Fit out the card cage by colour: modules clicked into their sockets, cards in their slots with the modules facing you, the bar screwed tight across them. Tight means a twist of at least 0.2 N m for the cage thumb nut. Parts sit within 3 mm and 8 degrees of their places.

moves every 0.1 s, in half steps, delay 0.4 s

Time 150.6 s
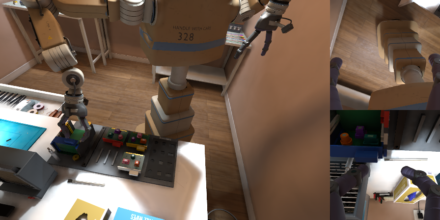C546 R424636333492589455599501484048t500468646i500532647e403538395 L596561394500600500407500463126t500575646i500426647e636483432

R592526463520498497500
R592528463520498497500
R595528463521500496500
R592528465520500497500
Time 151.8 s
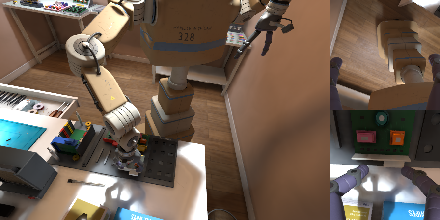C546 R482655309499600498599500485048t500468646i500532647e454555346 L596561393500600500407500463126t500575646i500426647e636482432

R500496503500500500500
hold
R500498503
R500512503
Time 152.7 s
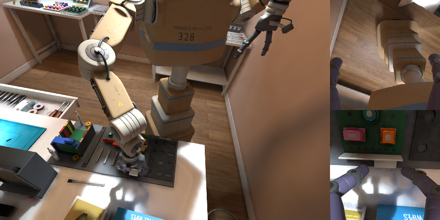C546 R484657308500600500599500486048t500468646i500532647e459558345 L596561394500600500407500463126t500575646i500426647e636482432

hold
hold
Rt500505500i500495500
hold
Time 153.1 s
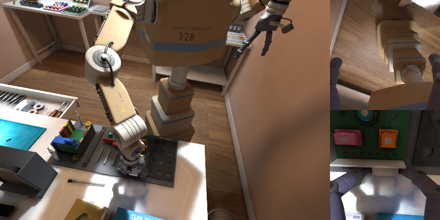C546 R484663308500600500599500485048t500468646i500532647e462561346 L596561393500600500407500463126t500575646i500426647e636482432

Rt500505500i500495500
Rt500505500i500495500
Rt500505500i500495500
Rt500502500i500499500
Rt500502499i500495498
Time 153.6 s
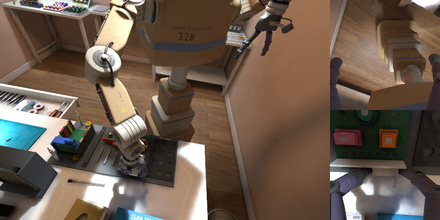C546 R484663308500600500599500485041t500471646i500529647e462561346 L596561393500600500407500463126t500575646i500426647e636482432

Rt500503499i500493498
R501490504t500505499i500492498
R501480504
R501460507
R501440510
R501424516
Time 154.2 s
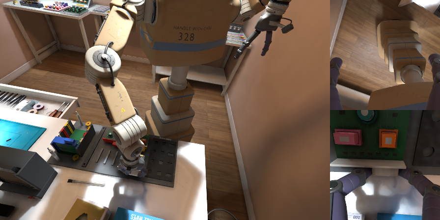C546 R484663308500600500599500485035t500474646i500526646e462561346 L596561393500600500407500463126t500575646i500426647e636482432

R503418520e469452497
R503420520
R501428518
R503448514
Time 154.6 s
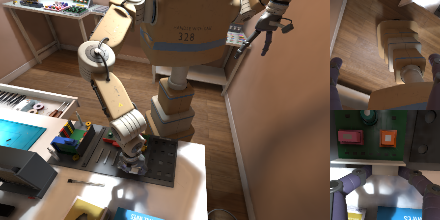C546 R484656309500600500599500485034t500475646i500525646e457557345 L596561393500600500407500463126t500575646i500426647e636482432

R503474509
R501490504
hold
hold
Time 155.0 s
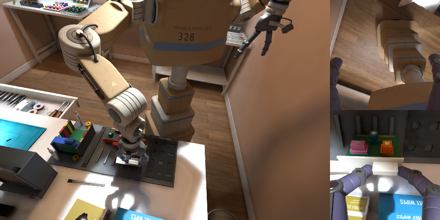C546 R485642311500600500599500485034t500475646i500525646e450548345 L596561394500600500407500463126t500575646i500426647e636482432

R483488511497500500500t500509497i500488497
R462478521494500500500t500514495i500480494
R438468531493500501500t500516494i500477492
R420462536491500503500
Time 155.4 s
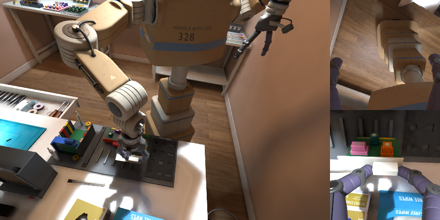C546 R485638313500600500599500485034t500475646i500525646e449547346 L596561393500600500407500463126t500575646i500426647e636482432

R412458539489500503500
R412456542489500503500
R411456543489502503500
R408456543489502503500
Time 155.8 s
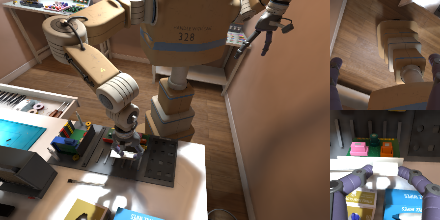C546 R478634316500600497599500485033t500476646i500525646e440545349 L596561393500600500407500463126t500575646i500426647e636482432

R409460542487500504500
R408462543486500503500
R405472546482502504500
R405484546477502505500
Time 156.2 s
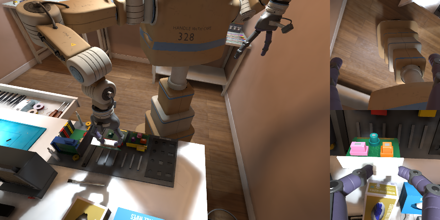C546 R461627322498599489599500485032t500476645i500525646e421541363 L596561394500600500407500463126t500575646i500426647e636483432

R406492544474502505500e458504634 Le496500496
R412496542474502505500e472512637
R430498535477502505500e485510616
R447498526483500506500
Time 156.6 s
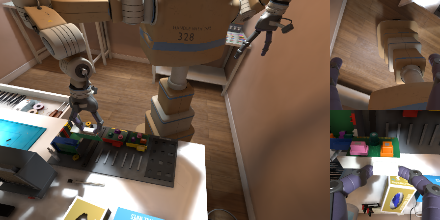C546 R442620331497598479599500484032t500476645i500525646e407539384 L596561393500600500407500463126t500575646i500426647e636483432

R473496515491500503500
R490496507
hold
hold
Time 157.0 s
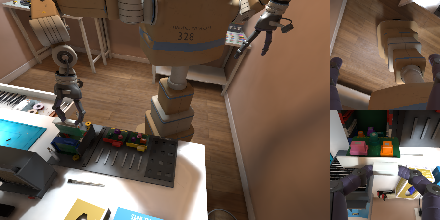C546 R423619339492592462598501482032t500476645i500525646e400540411 L596561394500600500407500463126t500575646i500426647e636483432

R500500503494500500500
R500506503490498498500
R500514503
R500520503
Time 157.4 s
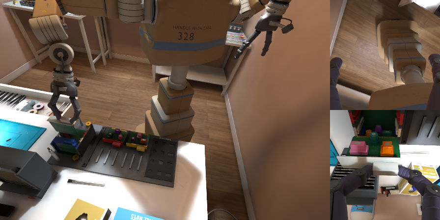C546 R418619341491590457598501482032t500476645i500525646e400540417 L596561393500600500407500463126t500575646i500426647e636483432

R501526501
R503530503499500499500
R501540504
R501548504e501522493
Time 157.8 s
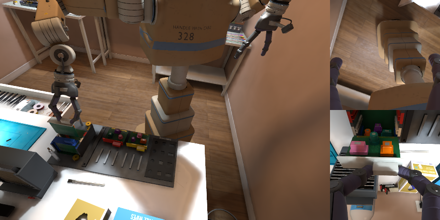C546 R417621341492588454599500483032t500476645i500525646e400542420 L596561394500600500407500463126t500575646i500426647e636482432

R500554503e503528489
R500554503e502520484
R500546503e500514486
R501532504
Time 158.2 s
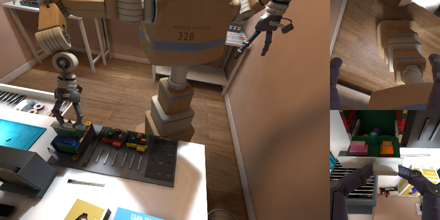C546 R417627341493588453599499483032t500476645i500525646e400543420 L596561393500600500407500463126t500575646i500426647e636482432

R503520503
R501510504
R500504503
hold
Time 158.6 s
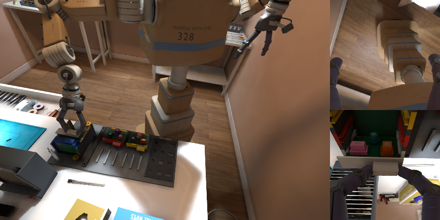C546 R417640341493588453599499483032t500476645i500525646e401548417 L596561393500600500407500463126t500575646i500426647e636483432

hold
hold
R501496504t500507498i500488497
Rt500499500i500499500
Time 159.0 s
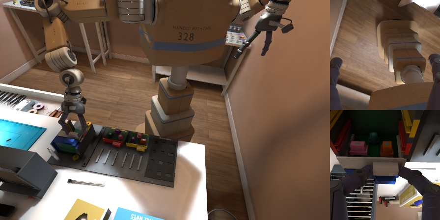C546 R417643341493588453599499483032t500476645i500525646e401549415 L596561394500600500407500463126t500575646i500426647e636483432

Rt500498500i500502500
Rt500496500i500504500
R501494504t500494500i500506500
R503490506t500494500
R504476510i500503500
R513462513503500500500
R542460509513500499500
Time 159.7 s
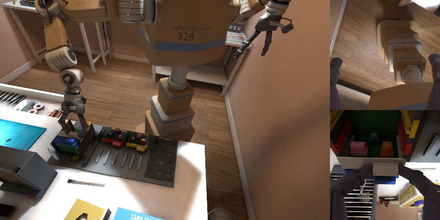C546 R417643341493588453599499483038t500473646i500528647e401549416 L596561394500600500407500463126t500575646i500426647e636483432

R574472501524500496500
R592500494531500495500
R599526492534500495500
R595548494533500496500
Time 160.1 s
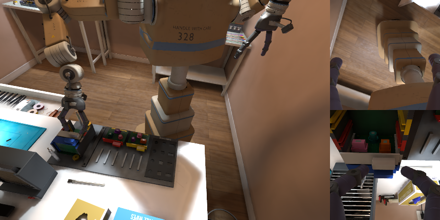C546 R419638343493589455599499483048t500467646i500532647e401547418 L596561394500600500407500463126t500575646i500426647e636483432

R592558497533500496500
R589560497531500495500e580514371
R582556498528500495500e581526397
R566544499521500496500
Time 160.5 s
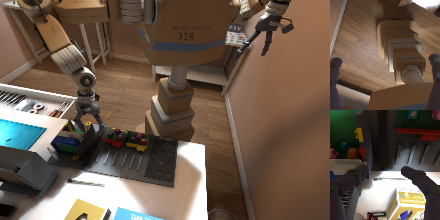C546 R438640342496597475599500483048t500467646i500532647e403543393 L596562393500600500407500463126t500575646i500426647e636483432

R545528498514500497500
R525514500
hold
hold
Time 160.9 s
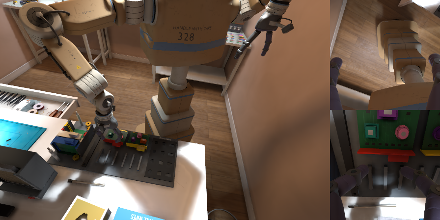C546 R455653341499600495599500483048t500467646i500532647e419545365 L596561393500600500407500463126t500575646i500426647e636483432

hold
hold
hold
hold
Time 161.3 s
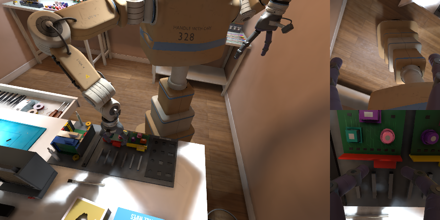C546 R460656341500600500599500483048t500467646i500532647e426548359 L596561394500600500407500463126t500575646i500426647e636482432

R500496500
hold
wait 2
R501514504
R501528507501500499500
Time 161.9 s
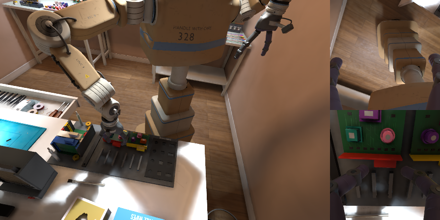C546 R460656341500600500599500483048t500467646i500532647e426548359 L596561394500600500407500463126t500575646i500426647e636482432

R500530506
R500522503
R501510504
hold
hold
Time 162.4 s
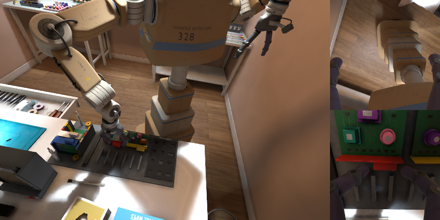C546 R460660341500600500599500483048t500467646i500532647e427549359 L596561394500600500407500463126t500575646i500426647e636482432

hold
Rt500504500i500495500
hold
Rt500504500i500495500
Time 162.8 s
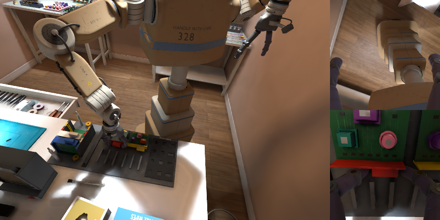C546 R460663341501600501599500483048t500467646i500532647e428551358 L596561393500600500407500463126t500575646i500426647e636482432

Rt500504500i500495500
Rt500504500i500495500
Rt500504500i500495500
Rt500501500i500497499
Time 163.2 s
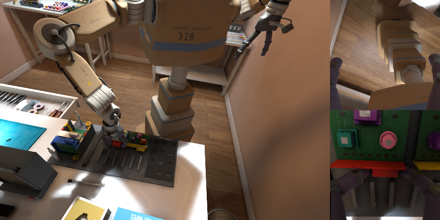C546 R460663341501600501599500483041t500471646i500528647e428551358 L596561393500600500407500463126t500575646i500426647e636482432

Rt500503499i500493498
R501496501
R501486501t500505499
R500472503
R501450507
R503432511
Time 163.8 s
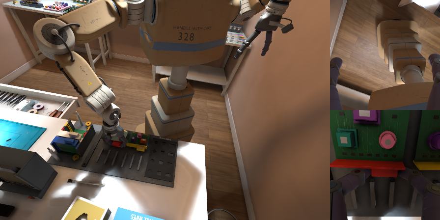C546 R460663341501600501599500483035t500473646i500525646e428551358 L596561394500600500407500463126t500575646i500426647e636482432

R504420516
R503418520
R504426518
R503440514
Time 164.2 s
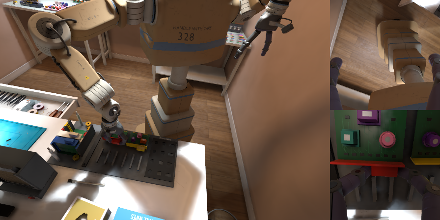C546 R460656342501600500599499483034t500474646i500524646e426549360 L596561393500600500407500463126t500575646i500426647e636482432

R503462509
R501484504
hold
hold
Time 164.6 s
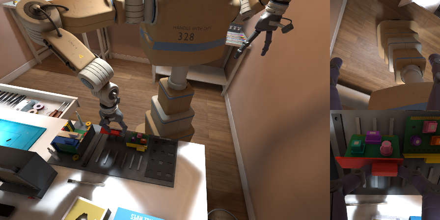C546 R460641345501600500599499483034t500474646i500524646e420542365 L596561394500600500407500463126t500575646i500426647e636483432

hold
hold
R504498504e506492492
Re507494493
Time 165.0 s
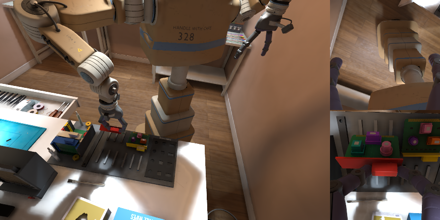C546 R460638346501600500599499483034t500474646i500524646e419541366 L596561393500600500407500463126t500575646i500426647e636483432

hold
hold
R500496503
R497492503499500501500t500506498i500491498
R486480500494500503500t500511497i500484496
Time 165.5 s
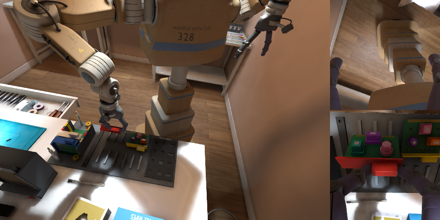C546 R461638346501600501599499483034t500474646i500524646e419540365 L596561394500600500407500463126t500575646i500426647e636483432

R475464497489500503500t500516495i500478492
R459444495483500503500i500478492
R446430491477500503500t500516495i500477492
R436424492474502505500
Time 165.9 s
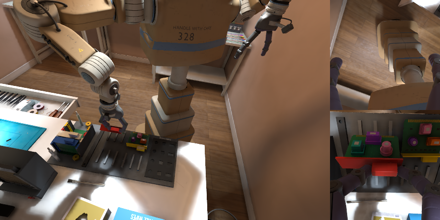C546 R460638346500600500599500483034t500474646i500524646e419540365 L596561393500600500407500463126t500575646i500426647e636482432

R431428495473502507500
R422450506467500507500
R412476519465500507500e459518650
R405496529463500508500e476508672
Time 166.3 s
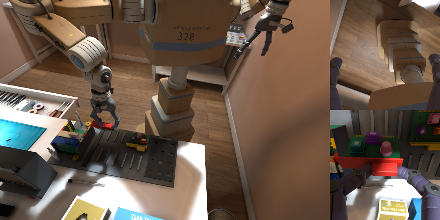C546 R452628344499599489599499483032t500475646i500524646e411539376 L596561394500600500407500463126t500575646i500426647e636482432

R409502530465500510500e497510674
R428504526472502508500e513528647
R447504521480502505500e522538611
R473502510489500503500e516526562
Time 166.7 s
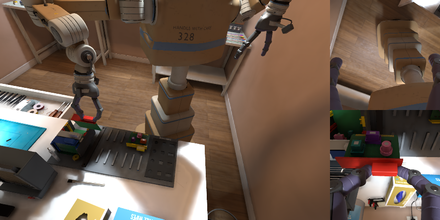C546 R436618344495594467598499483032t500475646i500523646e401543402 L596562393500600500407500463126t500575646i500426647e636483432

Re507512524
R500498503497500500500
hold
hold
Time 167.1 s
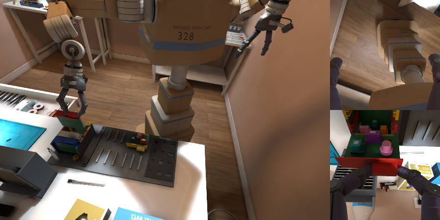C546 R420619349490586449598501482032t500475646i500523646e403547432 L596561394500600500407500463126t500575646i500426647e636482432

hold
hold
R501494501
R503494500
